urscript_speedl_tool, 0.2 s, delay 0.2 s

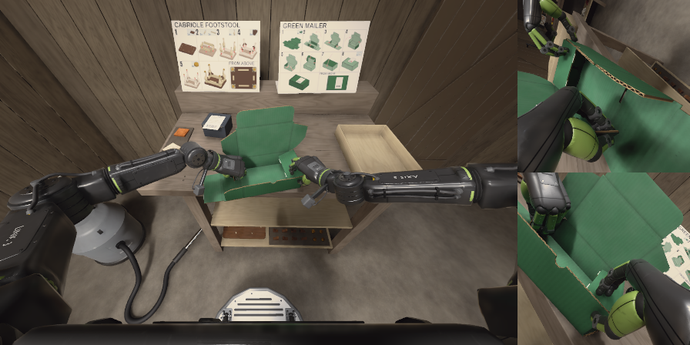R 138 481 405, -12 91 41, -46 -41 78, 27, tips 16 26 123, 23 64 124, 6 72 125, -10 41 65, -22 39 59. L -86 530 443, 1 90 44, -100 -1 3, 0, tips 13 -33 124, 22 -43 123, 5 -46 122, -10 -44 56, -22 -42 51. Base. Head 0 49. Camera 1408, 0 75 66, 100 0 0

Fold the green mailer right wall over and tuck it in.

speedl(in_tool([0.001, -0.001, 0.000, 0.00, 0.00, 0.00]), a=5) # right
rq_move(255) # right
set_thumb([-0.008, -0.051, 0.035]) # right
set_index([0.001, 0.010, 0.011]) # right
set_middle([0.000, 0.009, 0.013]) # right
set_ring([0.000, 0.000, -0.009]) # right
set_little([0.002, 0.005, -0.012]) # right
speedl(in_tool([0.000, 0.000, 0.000, 0.00, 0.00, 0.00]), a=5) # left
rq_move(255) # left
set_thumb([0.000, 0.000, 0.000]) # left
set_index([0.000, 0.000, 0.000]) # left
set_middle([0.000, 0.000, 0.000]) # left
set_ring([0.000, 0.000, 0.000]) # left
set_little([0.000, 0.000, 0.000]) # left
set_base([0.000, 0.000, 0.00])
set_head([0.00, 0.00])
